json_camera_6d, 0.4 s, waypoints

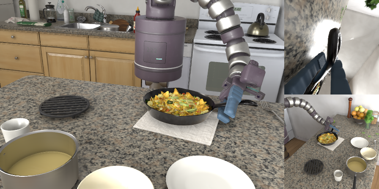R 277 61 829, -41 54 -73, 37 -64 -68, 21. Camera 1349, 3 -92 -39
{"arm": {"position": [0.277, 0.061, 0.829], "rotation": [0.835, 0.547, -0.060, 0.368, -0.637, -0.677], "gripper": 0.021}}

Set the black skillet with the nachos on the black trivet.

{"arm": {"position": [0.280, 0.016, 0.810], "rotation": [0.740, 0.670, 0.063, 0.511, -0.498, -0.701], "gripper": 0.014}}
